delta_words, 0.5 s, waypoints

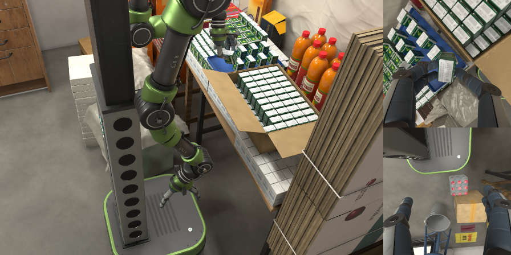R 19 1276 817, 0 100 0, 95 0 33, 126, tips 0 -75 146, 12 74 147, -12 74 147. L 204 939 1344, 41 90 17, -41 34 -85, 29, tips 0 23 145, 12 -23 146, -12 -23 146. Base. Camera 1976, 4 72 69, 100 -5 0

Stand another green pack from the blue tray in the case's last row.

R right 0 tipaway 0i500500500m500500500 L right 21 down 1 near 41 tipnear 17 ccw 31 tipleft 12 close 14t500492498i500506498m500506498 B500500500
